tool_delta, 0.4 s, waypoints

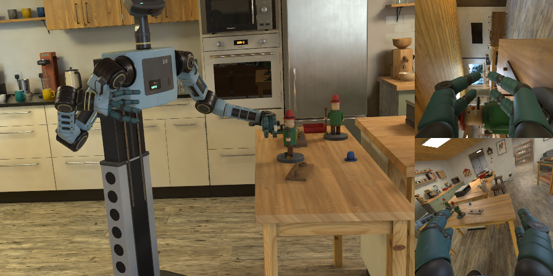R -250 241 1576, 97 19 16, 9 33 -94, 112, tips 19 -66 131, 19 66 131, -19 66 131, -19 -66 131. L 248 454 2084, -4 0 -100, 1 100 0, 10, tips 19 14 129, 19 -13 129, -19 -19 131, -19 19 131. Base. Camera 599, -1 22 97, 100 7 0

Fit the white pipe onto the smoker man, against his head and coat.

R500500500500500500500 L496500500500500500501i500500500m500510497r500490497 B500500500
